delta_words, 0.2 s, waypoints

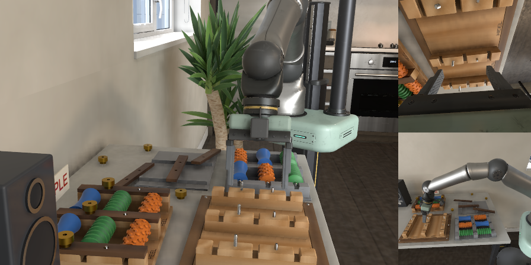R 113 296 775, -3 96 -29, 99 -1 -15, 89. Base. Camera 409, 0 26 97, 100 -2 0

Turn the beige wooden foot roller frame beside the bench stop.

R right 2 down 13 near 12 tipnear 1 ccw 1 tipleft 1 B500500500
